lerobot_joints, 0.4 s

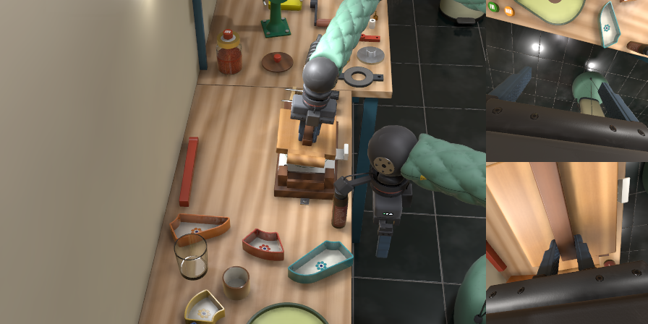R joints 105 23 -103 95 -83 79 -19, 806 41 140, 12 1 -99, -99 -1 -12, 25. L joints -13 123 22 105 122 -87 25, 649 511 357, 0 0 -100, 0 -100 0, 110. Torso joints 536. Base. Camera 781 1381 1420, 10 -69 -72, -99 -11 -4
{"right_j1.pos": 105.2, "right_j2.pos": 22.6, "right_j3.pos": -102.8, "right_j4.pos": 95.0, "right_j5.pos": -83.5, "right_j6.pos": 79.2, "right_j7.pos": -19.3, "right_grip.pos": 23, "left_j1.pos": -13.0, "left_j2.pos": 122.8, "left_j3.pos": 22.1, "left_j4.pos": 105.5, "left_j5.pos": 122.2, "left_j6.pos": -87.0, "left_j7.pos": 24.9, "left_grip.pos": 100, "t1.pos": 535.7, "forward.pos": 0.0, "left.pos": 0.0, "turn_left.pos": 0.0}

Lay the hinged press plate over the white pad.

{"right_j1.pos": 104.5, "right_j2.pos": 22.8, "right_j3.pos": -103.5, "right_j4.pos": 95.8, "right_j5.pos": -84.5, "right_j6.pos": 78.5, "right_j7.pos": -18.6, "right_grip.pos": 11, "left_j1.pos": -12.9, "left_j2.pos": 122.8, "left_j3.pos": 22.1, "left_j4.pos": 105.5, "left_j5.pos": 122.2, "left_j6.pos": -87.1, "left_j7.pos": 24.9, "left_grip.pos": 100, "t1.pos": 535.0, "forward.pos": 0.0, "left.pos": -0.1, "turn_left.pos": 0.0}
